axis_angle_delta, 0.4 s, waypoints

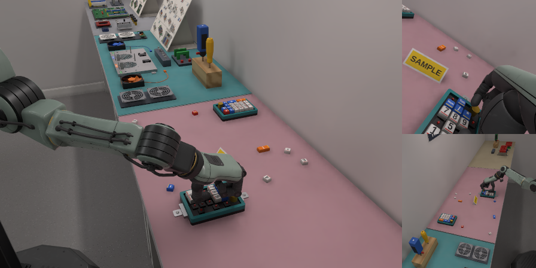R 729 -21 40, 6 14 -99, 85 51 12, 27, tips 22 24 130, 22 88 131, 8 52 86, -13 50 75. Base. Camera 769 -621 603, -12 83 -54, 99 14 0

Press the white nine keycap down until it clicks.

position: 0.3 0.1 0.3; rotation: -0.94 -0.32 -0.10 5.4; gripper: 3.3; thumb: -0.2 -0.4 0.4; index: -0.1 0.5 0.4; middle: 0.0 0.0 0.3; ring: 0.0 -0.2 0.5
base: 0.0 0.0 0.0
